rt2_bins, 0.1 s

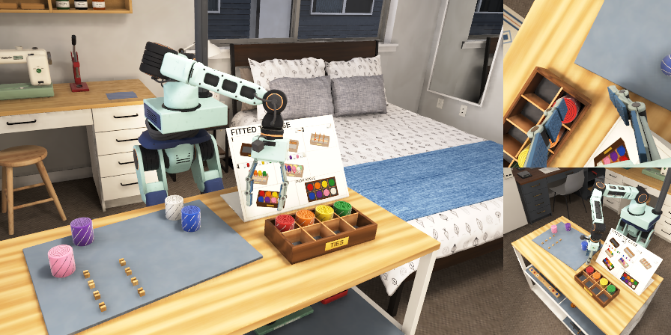R 631 8 908, 17 -16 -97, -70 -72 0, 76. Base. Camera 1470 -558 1474, -77 48 -42, 51 86 4

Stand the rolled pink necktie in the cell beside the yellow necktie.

0 124 109 128 128 129 130 114 128 128 128
